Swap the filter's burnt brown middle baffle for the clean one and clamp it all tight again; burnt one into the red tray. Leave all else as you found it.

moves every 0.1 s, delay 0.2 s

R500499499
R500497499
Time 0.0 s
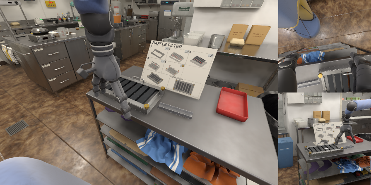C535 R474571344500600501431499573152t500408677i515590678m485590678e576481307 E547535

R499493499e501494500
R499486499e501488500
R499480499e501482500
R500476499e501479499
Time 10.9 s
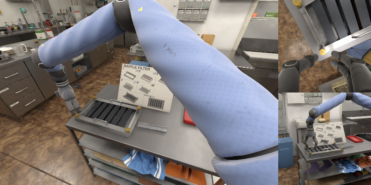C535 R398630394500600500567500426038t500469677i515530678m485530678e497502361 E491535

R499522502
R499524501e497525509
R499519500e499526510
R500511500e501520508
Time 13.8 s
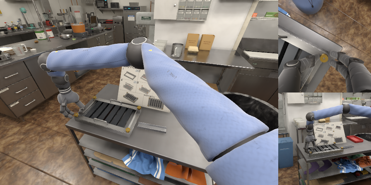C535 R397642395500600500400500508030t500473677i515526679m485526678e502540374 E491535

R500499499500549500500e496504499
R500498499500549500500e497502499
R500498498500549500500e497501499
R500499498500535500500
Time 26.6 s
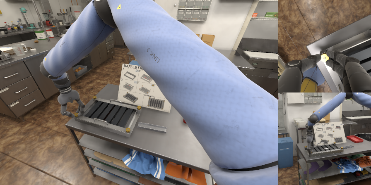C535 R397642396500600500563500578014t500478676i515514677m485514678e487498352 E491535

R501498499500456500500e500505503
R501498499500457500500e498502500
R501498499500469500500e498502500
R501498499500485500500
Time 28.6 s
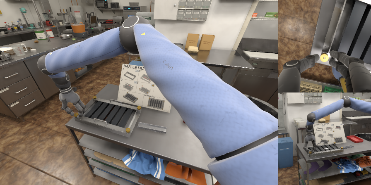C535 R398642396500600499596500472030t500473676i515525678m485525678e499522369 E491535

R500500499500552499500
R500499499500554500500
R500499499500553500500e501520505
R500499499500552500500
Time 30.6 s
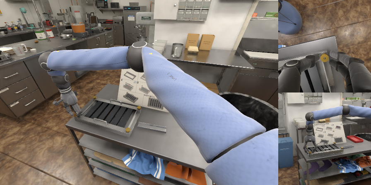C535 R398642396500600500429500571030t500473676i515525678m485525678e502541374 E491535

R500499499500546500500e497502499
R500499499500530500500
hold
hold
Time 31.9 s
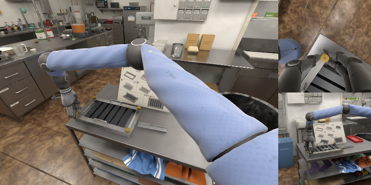C535 R398642396500600500482500598021t500477676i515520678m485520678e502538374 E491535

R500499499500495500500i500495500m500500499e498506500
R500499499500491500500t500503499i500498499m500497499
R500499498501479500500t500508498i500496498m500495498
R500499498501465500500t500509497i500495497m500493498
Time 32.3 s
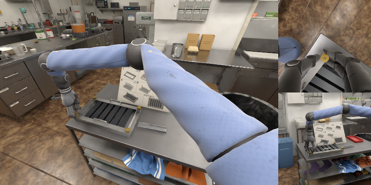C535 R398642396500600500477500597020t500475676i515517679m485518678e502539374 E491535

R500498499500455500500t500507498m500495498
R500498499500451500500t500507498i500495498m500494498e496485496
R499498499500449500500t500508497i500495498m500493497
R499498499500448500500t500509497i500494498
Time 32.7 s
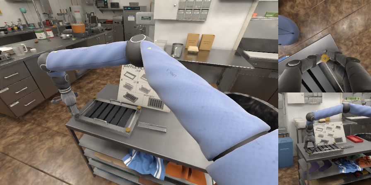C535 R398642396500600500425500566015t500478676i515515677m485516677e501534373 E491535

R499498499500447500500t500510496m500493497e494484494
R499498499500446500500
R499498499500446500500m500493498e493481492
R499498499500446500500
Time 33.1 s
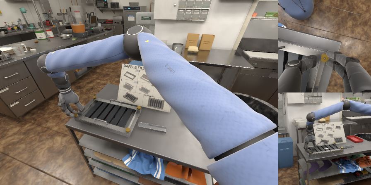C535 R397642396500600500400500495014t500478676i515514677m485515677e499526370 E491535

R499498498500445500500
R499498498500446500500e491480489
R499498498500445500500
R499498498500444500500e488478486
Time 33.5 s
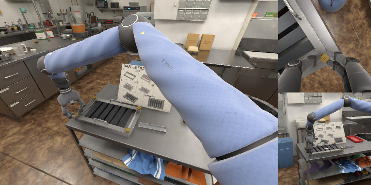C535 R397642396500600500433500426014t500478676i515514677m485515677e497517366 E491535

R499498498499443500500
R499497498499442500500
R500497498500442501500e488479484
R500497498500443501500
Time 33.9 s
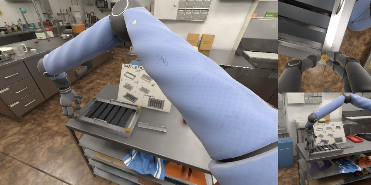C535 R397642396501600499508499400014t500478676i515514677m485515677e492507360 E491535

R500497498500446500500
R500497498500450500500
R500497498500454501500e492492491
R501497498500456501500e498499499
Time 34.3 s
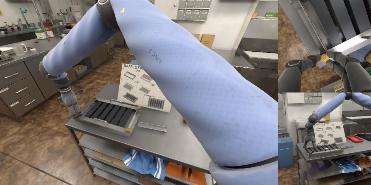C535 R397642396501600500577499436014t500478676i515514677m485515677e487498353 E491535

R501497498500457500500e501504503
R501498498500456500500e501506504
R500498498500456500500t500511496i500496499e499502500
R500497498500456500500e498502500
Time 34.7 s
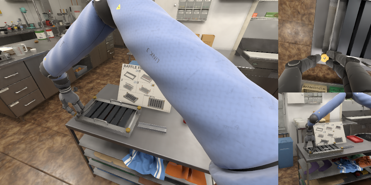C535 R397642396501600500600499494014t500478676i515514677m485514677e487498352 E491535

R501497498499456500500e500504502
R501498498499456500500e501505503
R501498499500456500500e500504502
R501498498500457500500e499503501
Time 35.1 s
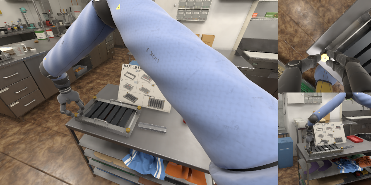C535 R397642396501600500584500555014t500479676i515515677m485515678e487498352 E491535

R501498498500456500500e500503501
R501498499500456500500e500504502
R501498499499456500500e501504503
R501498499499457500500e498502500
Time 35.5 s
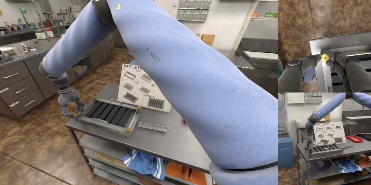C535 R397642396500600501535499594014t500479676i515515678m485515678e487498352 E491535

R501498499500469500500i500494498m500492497e499502500
R501498499500485500500
hold
hold
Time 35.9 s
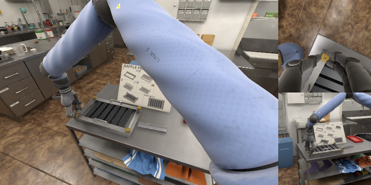C535 R397642396500600501492499600014t500479676i515515678m485515678e486497352 E491535

R500498499500503500500t500506498i500496499m500495498
R500498499500509500500t500501500i500499500m500499500
R500498499500527500500t500499500i500501500m500501500
R500499499500545500500t500498500i500503500m500502500e515527523
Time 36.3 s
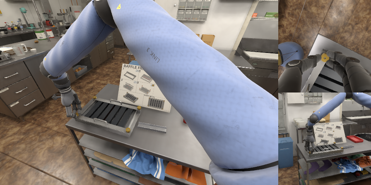C535 R397642396500600500497500600015t500478676i515516678m485516678e487498353 E491535

R501500499500554500500t500497500i500504500m500503500
R501500499500556500500t500495500i500507500m500506499e514532522
R500499498501556500500t500494500i500509500m500508499
R500499499501557500500t500496500i500506500m500506500
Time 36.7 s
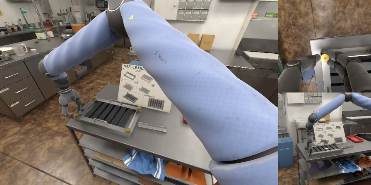C535 R397642396500600500563500577022t500475676i515520678m485520678e493508362 E491535

R500499499500556499500t500500501
R500500499499556499500t500502500
R500499499500552500500t500502500e502521508
R500499499501546500500
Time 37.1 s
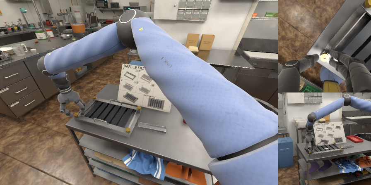C535 R397642396500600499600500506031t500472677i515526678m485525678e497519368 E491535

R500499498500545500500e499514504
R500500498500548500500
R500499499500552500500
R500499499500553500500
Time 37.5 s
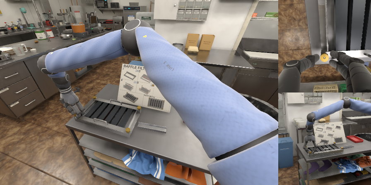C535 R397642396500600500581500441030t500473676i515526678m485525678e500525370 E491535

R500499500500554499500
R500499499500553499500
R500499498500552500500
R500499498500550500500e501517503
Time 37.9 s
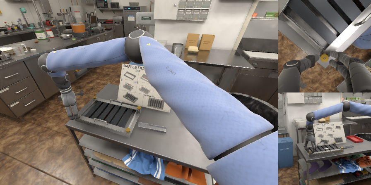C535 R397642396500600500526500403030t500473676i515526678m485525678e501531372 E491535

R500499499500551500500
R499499499500550500500
R500499499500550500500e497514501
R500499499500549500500e497507500
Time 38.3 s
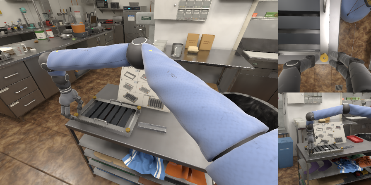C535 R398641396499600500446500416030t500473676i515526678m485525678e503540375 E491535

R500499499500549500500e499504500
R500499499500550500500e499503500
R500499498500550500500e496503499
R500499499500549500500e497502499
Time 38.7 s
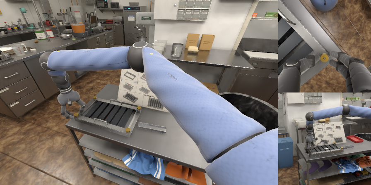C535 R398642396500600500407500463030t500473676i515526678m485525678e503542375 E491535

R500499499500548500500e497502499
R500498499500549500500e497501499
R500498498500549500500e497501499
R500499499500549500500e500503500
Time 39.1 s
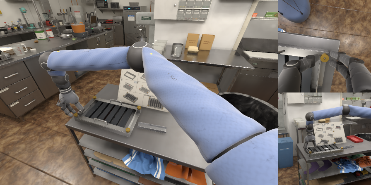C535 R398642396500600500406500533030t500473676i515526678m485525678e503542375 E491535

R500499499500549500500e500503500
R500499499500549500500e498500499
R500499499500546500500e498501499
R500498499500530500500
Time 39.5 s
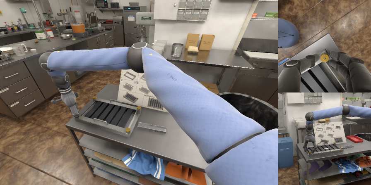C535 R398642396500600500458500591030t500473676i515526678m485525678e502542374 E491535

hold
hold
hold
R500499499t500504500i500495500m500495500e499497499
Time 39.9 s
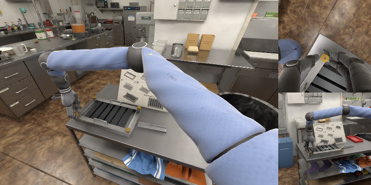C535 R398642396500600500483500599030t500473676i515526678m485525678e502542374 E491535

Re499492499
R500499499500499500500t500504500m500495500e499491498
R500500499500498500500t500501500i500495500m500495500e499492498
R500499499500498500500t500499500i500495500m500495500e499498499
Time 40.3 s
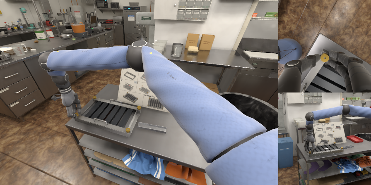C535 R398642396500600500483500599023t500476676i515522678m485522678e502541374 E491535

R500499499500497500500m500495500e499505500
R500499499500495500500i500495500m500499500e499504500
R500499499500491500500t500502499i500499499m500498499e500503500
R500498499500479500500t500506498i500497498m500496498
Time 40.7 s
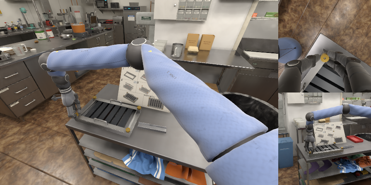C535 R398642396500600500478500598020t500475677i515517678m485517678e502539374 E491535

R500499498500465500500t500509497i500494497m500494497
R500498498501455500500i500493498m500494498e498487497
R500498499501451500500t500509497i500493498m500494498
R500498499500449500500t500509497i500493498m500493498e495483495
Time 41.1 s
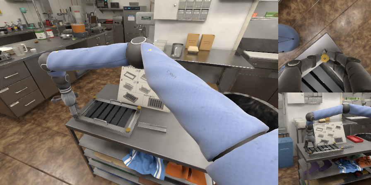C535 R398642396500600500438500578015t500478675i515516677m485516677e502536373 E491535

R500498499500448500500
R500498499500448500500
R500498499500446500500t500509497e493483493
R499498499500446500500
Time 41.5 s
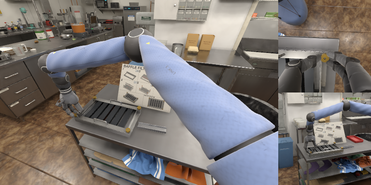C535 R398642396500600500401500515014t500479676i515515677m485515677e501528372 E491535

R499498499500446500500e490480490
R500498498500446500500
R500498498500446500500
R500498499500445500500e489480488
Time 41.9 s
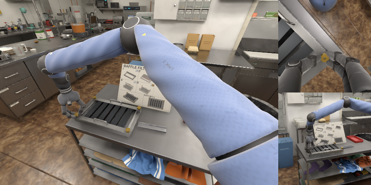C535 R397642396500600500420500441014t500478676i515515677m485515677e498519368 E491535

R500498499500444500500
R500498498500443500500
R500498498500443500500e487480485
R500497499500443500500
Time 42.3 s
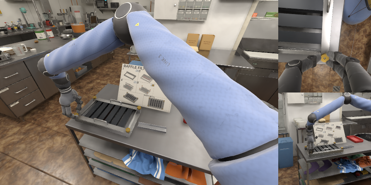C535 R397642396500600500488500401014t500478676i515515677m485514677e494510362 E491535

R501497498500444500500
R501497499500445501500e486481482
R501497499500449501500
R501497499500454500500e492493491
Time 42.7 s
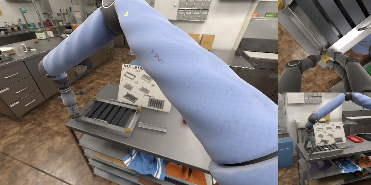C535 R397642396500600500564499423014t500478676i515515677m485514677e488500355 E491535

R501498499500457500500e498502500
R501498499500457500500e501506504
R501498499500456500500e502506504
R501498499500456500500e499502500
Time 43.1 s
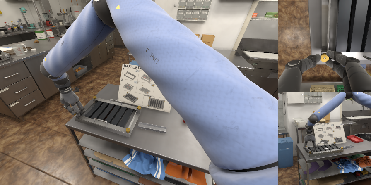C535 R397642396501600500596499471014t500478676i515515677m485514677e486498352 E491535

R501497499500456500500e499501500
R501498499500457500500e500503502
R501498499499456500500e501505503
R501498499500456500500e500503501
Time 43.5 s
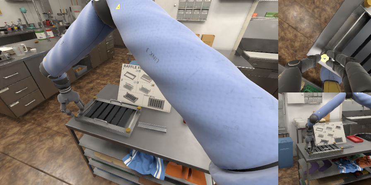C535 R397642396501600500592499540014t500478676i515515677m485514677e486498353 E491535

R501498499500456500500e500503501
R501497499500456500500e500502501
R501498499500456500500e500503501
R501498499500456500500e499503501
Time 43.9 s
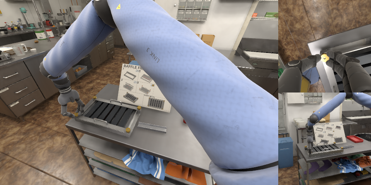C535 R397642396500600500549499587014t500478676i515515677m485514677e487498352 E491535

R501498499500456500500e498502500
R501498499499468500500e499504502
R501498499500486500500
hold
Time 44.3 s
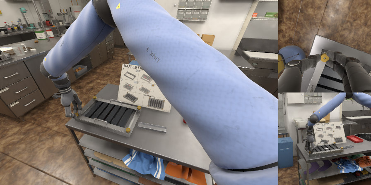C535 R397642396500600500494500600014t500478676i515515677m485515677e486497352 E491535

hold
R501498499500503500500t500507498i500496499m500496499
R501498499500509500500t500502500i500499500m500499500
R501498499500527500500t500499500i500501500m500501500
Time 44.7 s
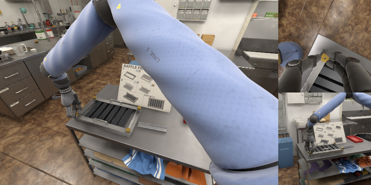C535 R397642396500600501493499600014t500478676i515515677m485515678e487497353 E491535

R500499499500545500500t500498500i500502500m500502500e515530524
R501500500500555500500t500496499i500504499m500503499
R501500500500556500500t500495500i500507500m500506500
R500499498500557500500t500495500i500509500m500508500
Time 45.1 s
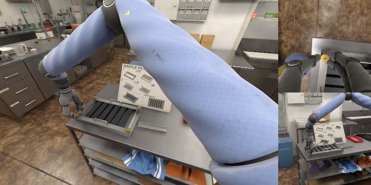C535 R397642396500600500546500589019t500475676i515517677m485518678e492506360 E491535

R499499498500556500500i500506501
R500499499500556500500t500500501
R500500499500556499500t500502500
R501499499500551499500t500502500e501520507
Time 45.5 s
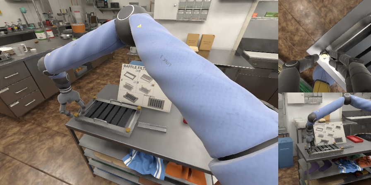C535 R397642396500600500596500527032t500471676i515525678m485525678e497516367 E491535

R500499499500547499500
R500499499501545500500e501515505
R500500498501549500500
R500499499500552500500
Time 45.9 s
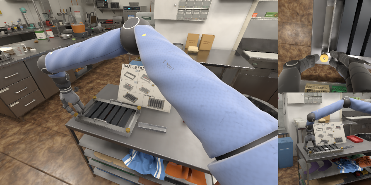C535 R398642396500600500591500458030t500473676i515525678m485526678e499523370 E491535

R500499499500554500500
R500499500500553500500
R500499498500552500500
R500499498500551500500e499517503
